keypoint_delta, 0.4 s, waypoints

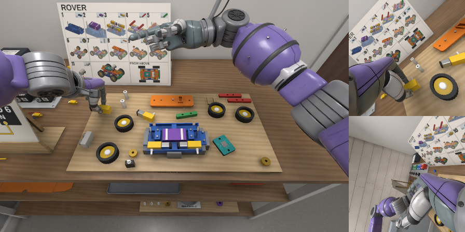R -61 157 363, -67 -20 -72, -73 35 58, 52, tips 15 1 124, 15 92 125, 7 44 75, -10 41 66. L -238 382 360, -9 100 0, -7 -1 -100, 4, tips 15 -32 124, 16 -60 126, 6 -44 67, -10 -41 59. Base. Head 0 50. Camera 1250, 0 77 64, 100 0 0

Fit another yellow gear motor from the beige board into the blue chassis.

R499500500496503502503499497t500500500i500499500m500500500r500500499 L530476492463495511474497500t503473489i505528487m500500497r499499497 B500500500
